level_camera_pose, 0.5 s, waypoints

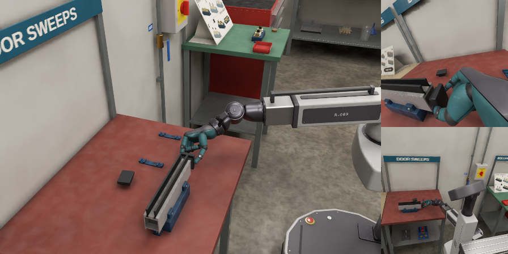R -9 753 919, -28 57 -77, -94 0 34, 18, tips 15 19 122, 15 72 123, 7 33 70, -8 29 64, -17 31 56. Base. Camera 834, 0 56 83, 100 0 0
R498688480472557423406500534018t500500500i500500500m500500500r500500500l500500500 B500500500

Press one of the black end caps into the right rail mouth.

R497689478472557422406500534003t501519496i502481497r500500499l500500501
